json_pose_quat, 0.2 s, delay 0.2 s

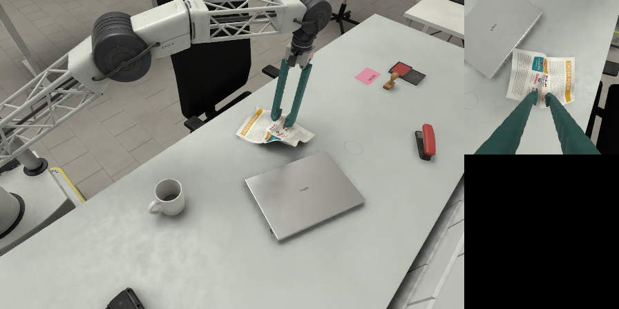R 556 1013 780, 0 0 -100, -98 -18 0, 30. Camera 943 306 1535, -41 45 -79, 70 71 4
{"arm": {"position": [0.556, 1.013, 0.780], "rotation": [0.001, -0.767, 0.641, -0.002], "gripper": 0.030}}

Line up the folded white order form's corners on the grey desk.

{"arm": {"position": [0.556, 1.013, 0.777], "rotation": [0.002, -0.767, 0.642, -0.003], "gripper": 0.018}}
